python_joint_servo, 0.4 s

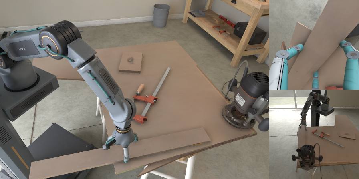R joints 89 61 79 -16 44 -140, 56 -605 786, -5 -5 -100, 72 69 -7, 118, tips 0 -43 150, 66 45 146, -65 45 146. Torso joints 530. Camera -315 -840 1553, 65 34 -67, 49 -87 3
arm.servo_j([1.553, 1.063, 1.377, -0.288, 0.759, -2.445])
arm.gripper.move(0.118)
arm.move_thumb(0.000, -0.043, 0.150)
arm.move_index(0.066, 0.045, 0.146)
arm.move_middle(-0.065, 0.045, 0.146)
torso.move(0.530)

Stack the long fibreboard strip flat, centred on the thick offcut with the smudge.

arm.servo_j([1.507, 0.964, 1.461, -0.298, 0.779, -2.424])
arm.gripper.move(0.104)
arm.move_thumb(0.000, -0.011, 0.140)
arm.move_index(0.057, 0.025, 0.150)
arm.move_middle(-0.056, 0.024, 0.150)
